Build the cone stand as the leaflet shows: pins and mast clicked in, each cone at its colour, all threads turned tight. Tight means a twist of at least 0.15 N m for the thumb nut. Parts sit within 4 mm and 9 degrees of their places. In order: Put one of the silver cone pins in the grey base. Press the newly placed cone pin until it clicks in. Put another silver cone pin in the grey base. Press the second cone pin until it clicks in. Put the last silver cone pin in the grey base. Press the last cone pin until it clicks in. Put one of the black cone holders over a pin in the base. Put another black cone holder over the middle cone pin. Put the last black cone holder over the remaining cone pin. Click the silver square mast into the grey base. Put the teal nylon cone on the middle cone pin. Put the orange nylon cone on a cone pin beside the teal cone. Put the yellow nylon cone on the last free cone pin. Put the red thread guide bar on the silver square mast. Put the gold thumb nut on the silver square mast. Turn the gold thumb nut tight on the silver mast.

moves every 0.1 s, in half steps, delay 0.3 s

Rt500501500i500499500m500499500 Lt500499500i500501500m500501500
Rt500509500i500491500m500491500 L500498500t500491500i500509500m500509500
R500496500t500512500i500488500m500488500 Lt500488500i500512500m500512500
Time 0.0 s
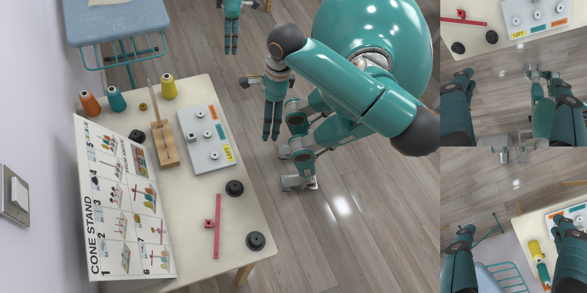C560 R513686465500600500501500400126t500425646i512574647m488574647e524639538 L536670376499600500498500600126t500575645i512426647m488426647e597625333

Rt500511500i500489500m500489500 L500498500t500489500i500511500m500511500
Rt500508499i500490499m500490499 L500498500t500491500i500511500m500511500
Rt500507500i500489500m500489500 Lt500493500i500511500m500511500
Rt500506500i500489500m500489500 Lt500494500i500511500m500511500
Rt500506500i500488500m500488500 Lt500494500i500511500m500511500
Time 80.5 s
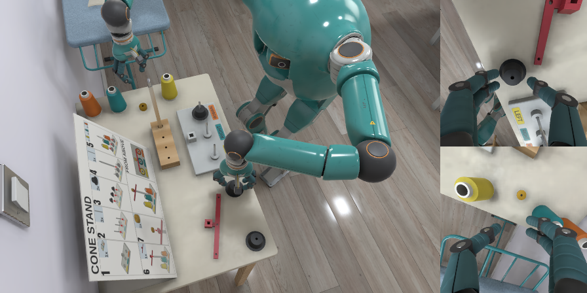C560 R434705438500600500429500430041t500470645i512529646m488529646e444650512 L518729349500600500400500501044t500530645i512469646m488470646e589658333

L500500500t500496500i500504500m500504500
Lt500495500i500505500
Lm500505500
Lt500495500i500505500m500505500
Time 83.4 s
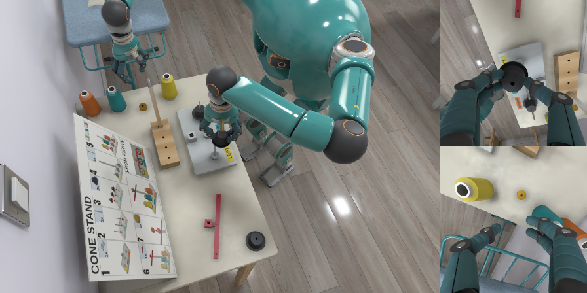C560 R434705438500600500429500430041t500470645i512529646m488529646e444650512 L505701381501600500400501501031t500524645i512476646m488477646e564645342

L468520577499500503500e437508539
L481514545
L494506513500500500500
hold
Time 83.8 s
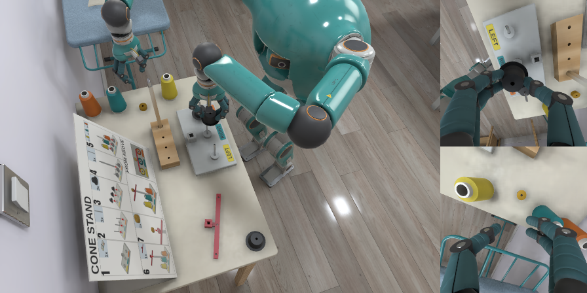C560 R434705438500600500429500430041t500470645i512529646m488529646e444649512 L497704399501600500400501500031t500524645i512476646m488477646e552645349

hold
L501502483502500499500
L502504466
L503504460503500498500
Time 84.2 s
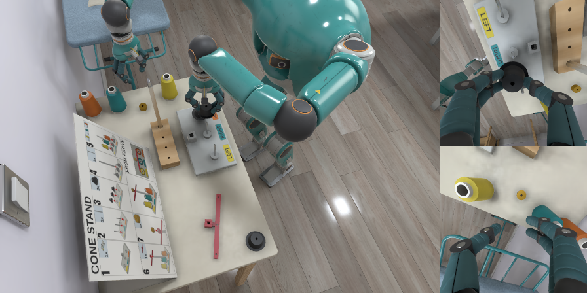C560 R435705438500600500429500430041t500470645i512529646m488529646e444650512 L495705404500600500400500500031t500524645i512476646m488477646e547646352

L502504466
L501504478
L500504493
L500508500
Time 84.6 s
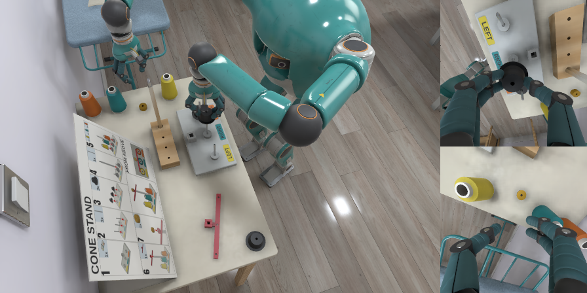C560 R434705438500600500429500430041t500470645i512529646m488529646e444650512 L495706398501600501400501501031t500524645i512476646m488477646e550647349

L501510502
L500512500
L500512500
L500508500
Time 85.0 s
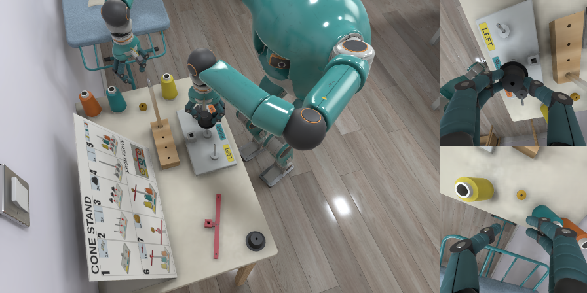C560 R434705438500600500429500430041t500470645i512529646m488529646e444650512 L495707396501600501400501501031t500524645i512476646m488477646e552648348

hold
hold
L500524500
L500550500
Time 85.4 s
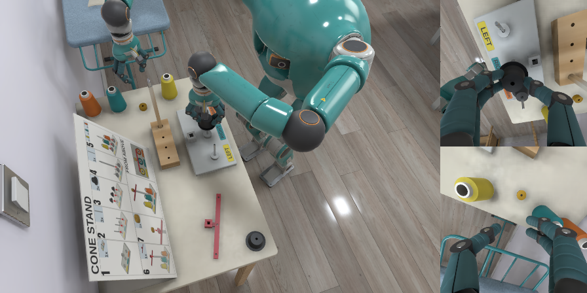C560 R434705438500600500429500430041t500470645i512529646m488529646e444650512 L495710396502600501400502501031t500524645i512476646m488477646e552649348

L501560502
L500558500
L500540500
L500522500
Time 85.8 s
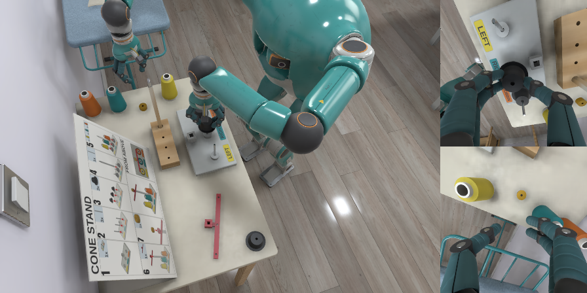C560 R434705438500600500429500430041t500470645i512529646m488529646e444650512 L495715396502600501400502500031t500524645i512476646m488477646e551652347

L501512502
L500508500t500492497i500507498m500506498
L498506501t500497499i500502499m500502499
Lt500501500i500499500m500499500
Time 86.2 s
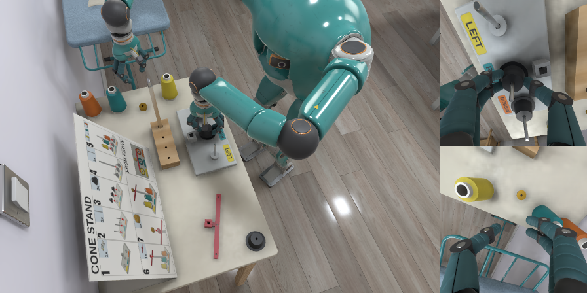C560 R434705438500600500429500430041t500470645i512529646m488529646e444650512 L495724396502600501400502501030t500524645i512476646m488477646e550657347

Lt500502500i500498500m500498500
R500500500 Lt500504500i500497500m500497500
L500502500t500504500i500497500m500496500
Li500497500
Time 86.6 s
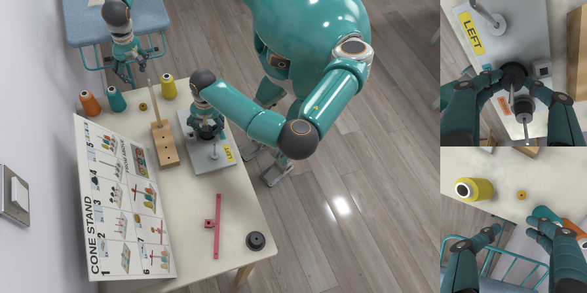C560 R435705438500600500429500430041t500470645i512529646m488529646e444650512 L495725396501600501400501500032t500524645i512475646m488476646e550657347

Li500499500
Lt500501500
hold
hold
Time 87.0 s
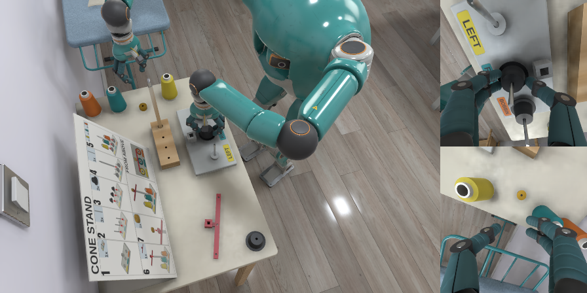C560 R435705438500600500429500430041t500470645i512529646m488529646e444650512 L495726396502600501400502501040t500529645i512471646m488472646e550658347

L500462500e504476500
L502426496t500505500i500495500m500495500e508452502
L509418480t500506500
L517430459i500495500m500495500
L528466435
L535498417
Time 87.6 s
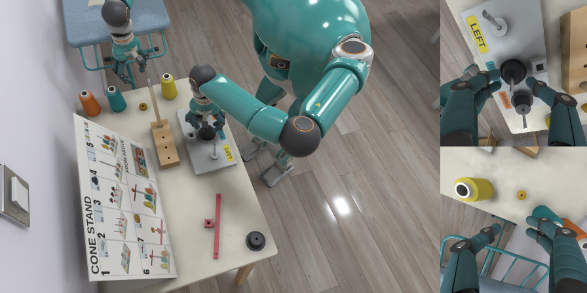C560 R435705438500600500429500430041t500470645i512529646m488529646e444650512 L495717396501600501400501500042t500530645i512471646m488471646e551653347

L539514407
L539514407
L539514407
L539514407
